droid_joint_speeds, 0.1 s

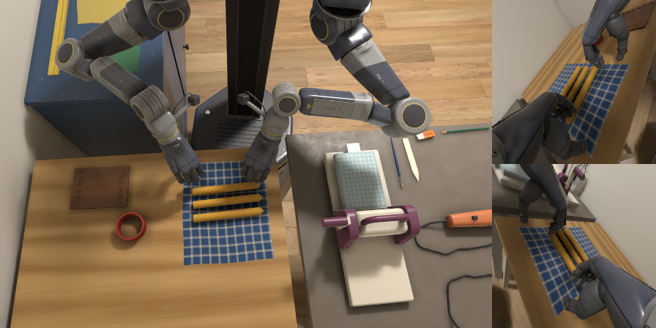R joints 66 62 -91 122 57 -67 13, 408 -134 51, 0 0 -100, 76 65 0, 29, tips 15 25 124, 21 69 125, 4 69 125, -12 69 122, -28 71 110. L joints 38 73 -99 126 37 -78 68, 384 44 50, 0 0 -100, -92 39 0, 53, tips 15 -13 124, 21 -81 125, 4 -81 125, -12 -82 122, -28 -84 109. Torso joints 450. Base. Camera 714 10 939, -35 1 -94, -8 100 4

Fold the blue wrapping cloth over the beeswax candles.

[0.04, -0.13, -0.18, -0.05, -0.18, 0.10, -0.04, 0.59, -0.002, -0.088, -0.001, 0.000, 0.092, 0.000, 0.000, 0.090, 0.000, 0.000, 0.097, 0.000, -0.005, 0.096, 0.000, 0.08, -0.13, -0.22, -0.01, -0.24, 0.09, 0.02, 0.44, 0.000, 0.000, 0.000, 0.000, 0.000, 0.000, 0.000, 0.000, 0.000, 0.000, 0.000, 0.000, 0.000, 0.000, 0.000, -0.001, 0.000, 0.000, 0.00]
